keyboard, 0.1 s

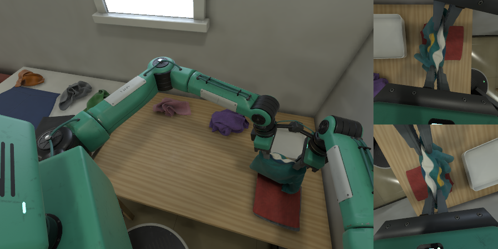R 350 631 326, -12 99 7, 47 0 88, 8. L 259 630 370, 26 95 -15, -48 -1 -88, 7. Base. Camera 871, -4 77 64, 100 5 0

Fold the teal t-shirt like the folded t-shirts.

R> a3 r8 e2 x1 L> a3 r7 e2 j1 x1
